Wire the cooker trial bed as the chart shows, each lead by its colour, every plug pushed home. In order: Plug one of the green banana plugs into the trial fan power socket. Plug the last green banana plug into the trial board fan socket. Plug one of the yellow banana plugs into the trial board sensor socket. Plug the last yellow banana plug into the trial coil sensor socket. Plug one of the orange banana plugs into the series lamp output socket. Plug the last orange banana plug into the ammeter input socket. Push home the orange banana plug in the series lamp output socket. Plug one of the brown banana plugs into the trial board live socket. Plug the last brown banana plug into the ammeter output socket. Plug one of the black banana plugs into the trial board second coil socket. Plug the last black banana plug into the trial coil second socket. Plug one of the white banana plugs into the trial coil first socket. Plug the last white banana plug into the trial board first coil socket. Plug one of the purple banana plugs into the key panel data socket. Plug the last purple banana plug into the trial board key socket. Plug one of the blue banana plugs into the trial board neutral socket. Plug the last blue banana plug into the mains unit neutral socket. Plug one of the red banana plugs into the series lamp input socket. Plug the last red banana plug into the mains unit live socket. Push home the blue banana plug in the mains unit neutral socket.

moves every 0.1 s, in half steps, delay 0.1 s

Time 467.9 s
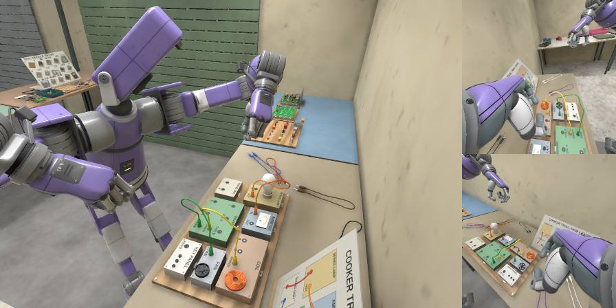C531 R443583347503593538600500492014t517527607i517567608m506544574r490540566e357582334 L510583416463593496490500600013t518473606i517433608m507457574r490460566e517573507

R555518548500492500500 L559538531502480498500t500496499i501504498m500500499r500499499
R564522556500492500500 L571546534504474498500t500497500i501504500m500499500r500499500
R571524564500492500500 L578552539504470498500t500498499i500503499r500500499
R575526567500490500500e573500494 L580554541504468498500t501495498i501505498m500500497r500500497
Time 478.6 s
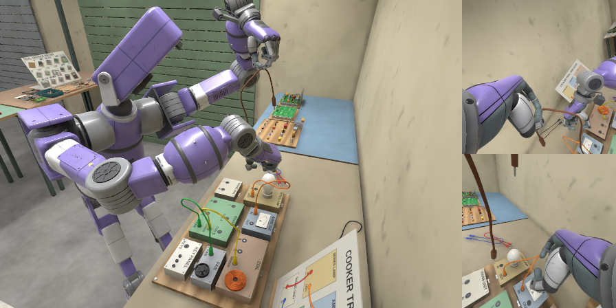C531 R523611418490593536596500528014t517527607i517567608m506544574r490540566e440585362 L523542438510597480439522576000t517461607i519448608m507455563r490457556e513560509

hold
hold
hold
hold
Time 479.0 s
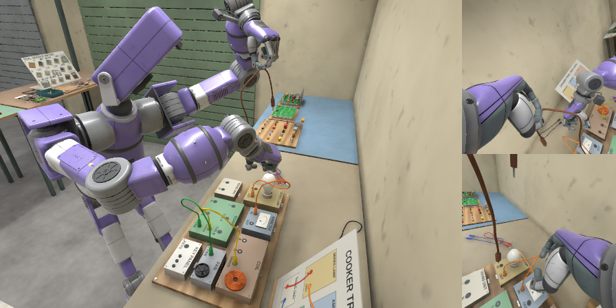C531 R523611418490593536596500528014t517527607i517567608m506544574r490540566e440585362 L523542438510597480439522576000t517461607i519448608m507455563r490457556e513561509

hold
hold
hold
hold
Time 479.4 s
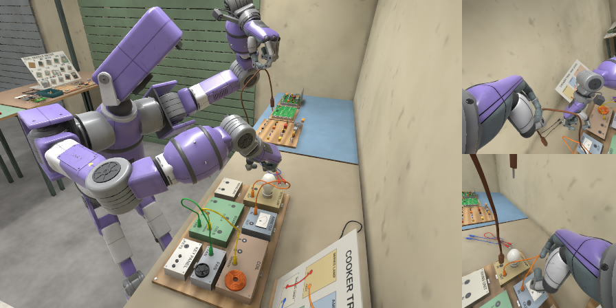C531 R523611418490593536596500528014t517527607i517567608m506544574r490540566e440585362 L523542438510597480439522576000t517461607i519448608m507455563r490457556e513561509

hold
hold
hold
hold
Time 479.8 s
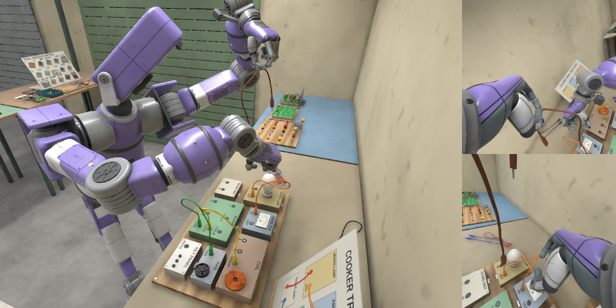C531 R523611418490593536596500528014t517527607i517567608m506544574r490540566e440585362 L523542438510597480439522576000t517461607i519448608m507455563r490457556e513561509

hold
hold
hold
hold
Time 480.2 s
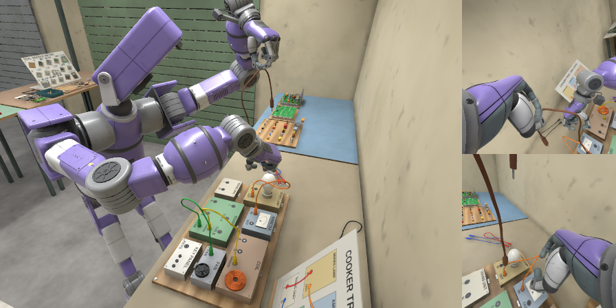C531 R523611418490593536596500528014t517527607i517567608m506544574r490540566e440585362 L523542438510597480439522576000t517461607i519448608m507455563r490457556e513561509

hold
hold
hold
hold
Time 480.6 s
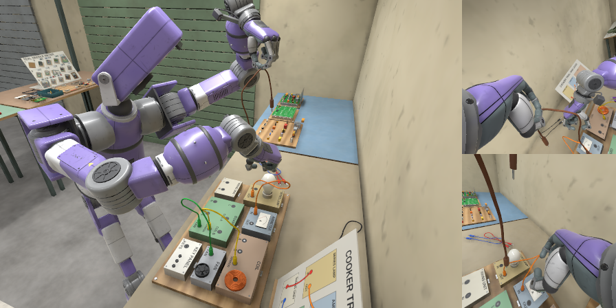C531 R523611418490593536596500528014t517527607i517567608m506544574r490540566e440585362 L523542438510597480439522576000t517461607i519448608m507455563r490457556e513561509

hold
hold
hold
hold
hold
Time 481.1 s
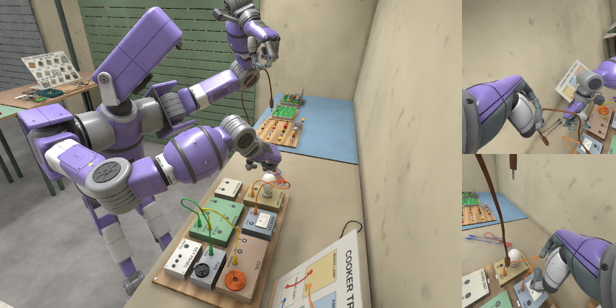C531 R523611418490593536596500528014t517527607i517567608m506544574r490540566e440585362 L523542438510597480439522576000t517461607i519448608m507455563r490457556e513561509

R490504517502500502500
R480506532506500503500
R477506540508500503500
R479504542506500503500
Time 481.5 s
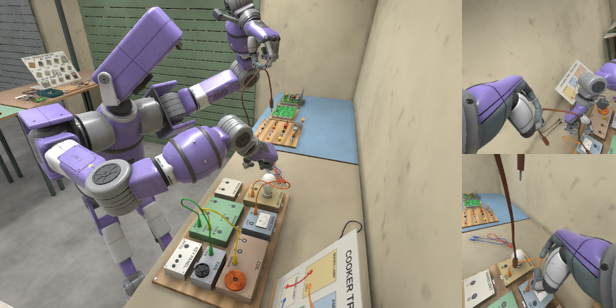C531 R520611423489591539596500528014t517527607i517567608m506544574r490540566e440586362 L523542438510597480439522576000t517461607i519448608m507455563r490457556e513561509

R481502542504500502500
R485500541
R488500535e504480504
R491498529e498468500
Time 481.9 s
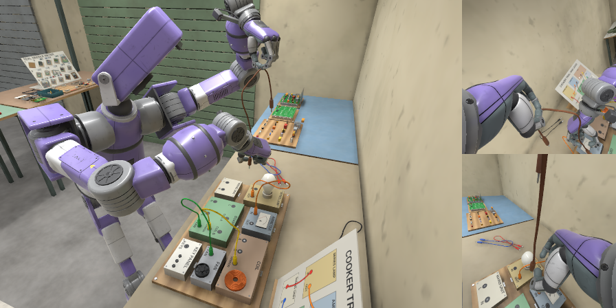C531 R517612432487590541596501528014t517527607i517567608m506544574r490540566e440587362 L523542438510597480439522576000t517461607i519448608m507455563r490457556e513561509

R494498517e498472500
Re500486500
hold
hold
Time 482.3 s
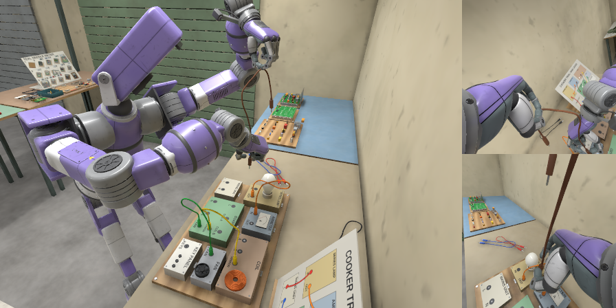C531 R516612435487590541596501528014t517527607i517567608m506544574r490540566e440582363 L523542438510597480439522576000t517461607i519448608m507455563r490457556e513561509

hold
hold
hold
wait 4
R502502496t500502499i500498500
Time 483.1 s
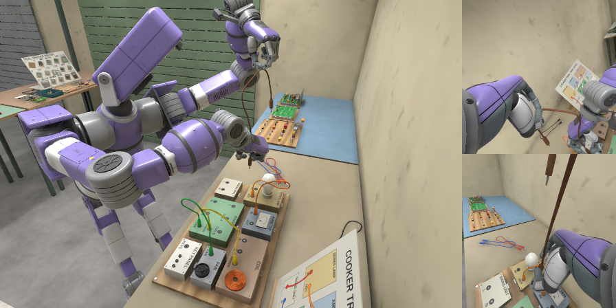C531 R516612435487590541596501528014t517527607i517567608m506544574r490540566e440582362 L523542438510597480439522576000t517461607i519448608m507455563r490457556e513561509

R505502493t500505499i500495500
R505502494
Rt500503500i500495500
Ri500495500
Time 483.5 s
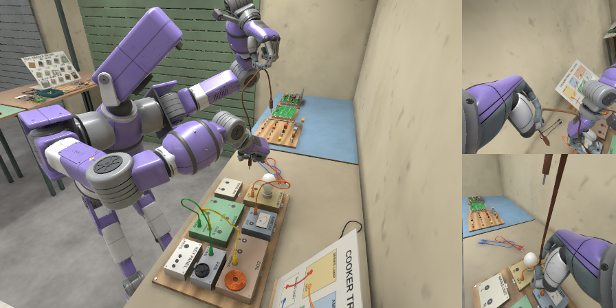C531 R517612434487590541596501528007t517531606i518563608m507544574r490540566e440582362 L523542438510597480439522576000t517461607i519448608m507455563r490457556e513561509

Rt500501500i500495500
Rt500502500i500495500
Rt500503500i500495500
Rt500504500i500495500
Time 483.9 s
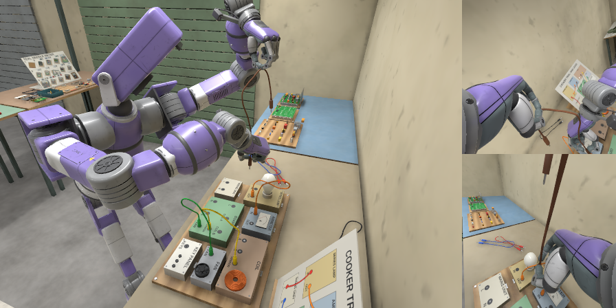C531 R517612434487590541596501528002t517533606i518557608m507544574r490540566e440582362 L523542438510597480439522576000t517461607i519448608m507455563r490457556e513561509

Ri501495500
Rt500503500i500496499
Rt500499500i500499499
Rt501503498i501495497m500500499r500500499
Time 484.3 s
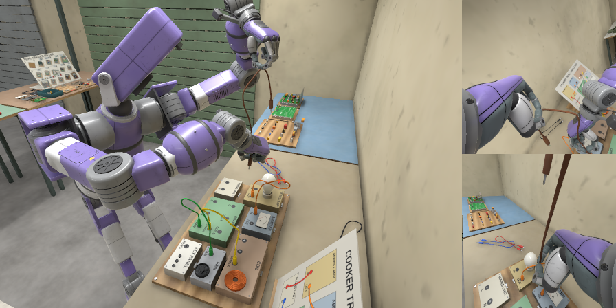C531 R517612434487590541596501528000t517536607i519554609m507543574r490540566e440582362 L523542438510597480439522576000t517461607i519448608m507455563r490457556e513561509

Rt501507496i502492495m500500497r500500497
Rt501510495i502490494
Rm500500497r500500497
Ri501490494m500500497r500500497
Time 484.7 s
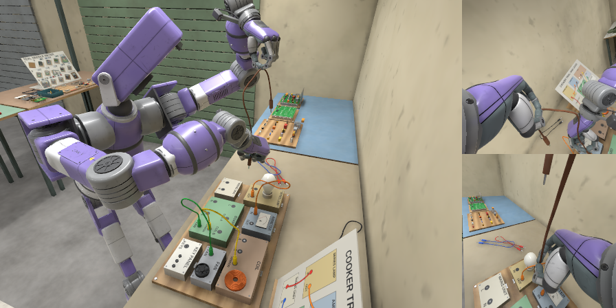C531 R517612434487590541596501528000t517536606i520553608m507544571r490540563e440582362 L523542438510597480439522576000t517461607i519448608m507455563r490457556e513561509

Rm500500497
Rm500500497r500500497
Rt501511494m500500497r500501497
R498502500500498500500 L498504502500502500500
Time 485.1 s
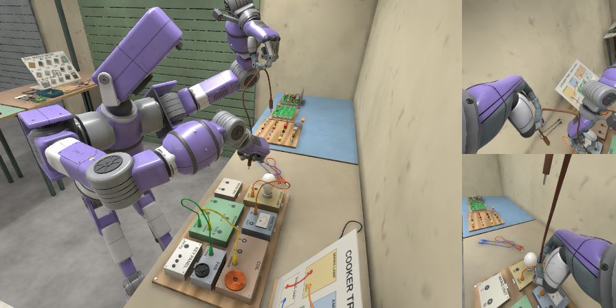C531 R517612434487590541596501528000t517536607i519553608m507544567r490540560e440582362 L523542438510597480439522576000t517461607i519448608m507455563r490457556e513561509

R494510501500490498500i502489493m500500497r500501498 L493522511498508498500e493518529
R487522505500482498500 L487540523498516498500
R483534506498476498500m500501498r500501498 L482556534498524498500i501506496
R479544506498472500500e500518500 L477568540496528498500t501493497
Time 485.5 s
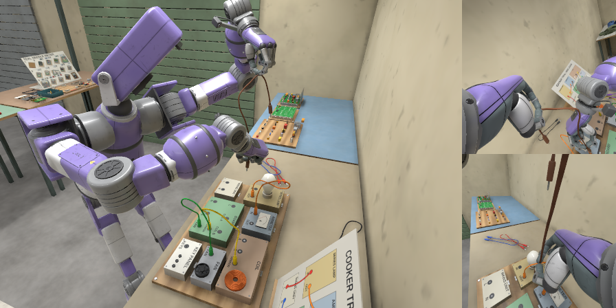C531 R514617435484591539592499540000t517536606i520552608m507544564r490542557e440586362 L520550442509597478448524582000t517461607i519448608m507455563r490457556e511568518

R475552507498466500500e502506502 L473576545496532498500t501492496i502507495
R473556509496464498500e500510502 L470582549496534498500t501491495i502508494r500500499
R473560509498462498500e505528509 L470586549498536498500i501509494
R473562509498462498500 L472586549498536498500t500490494i500510493
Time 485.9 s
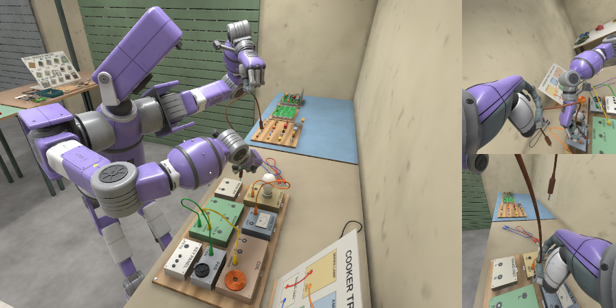C531 R508629436475592532578500562000t517536606i520552608m507545563r490542556e441590363 L514567452506596474470527592000t518461607i520448608m507455563r490457556e498583536

R477560507498464498500 L472586549496536498500
R481554506498468498500 L470586549496534498500
R485550504498472500500 L470586549496534498500e423558538
R492546503498480500500 L473582547498534498500
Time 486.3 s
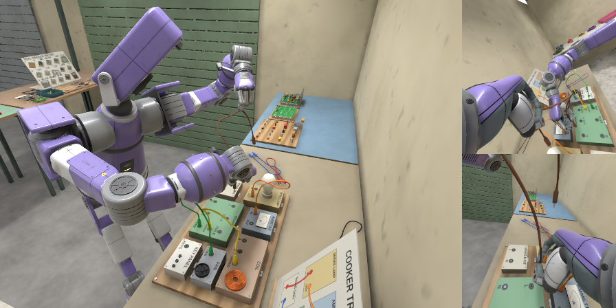C531 R504640437470592525563499578000t517536606i520552608m507545563r490542556e442597366 L508584461501595470492530595000t517461607i519448608m507455563r490457556e484592546

R496550502498488500500 L475580543498534498500
R498550502 L475572539498530498500
R500544500e497518506 L480560534498526498500
R500536498e498512504 L483550528500522498500e472528501
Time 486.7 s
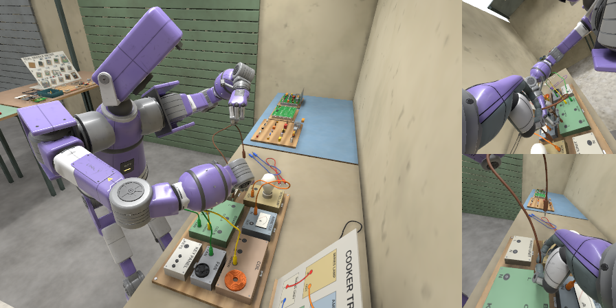C531 R503650438468592521556500583000t517536606i520552608m507545563r490542556e443604369 L502600470496595468515532593000t517461607i519448608m507455563r490457556e470602551

R500522498 L488538521500516498500
R500508500 L492526515500510498500
L497512508500506500500t501493496i502508495
Lt500495497i501505497
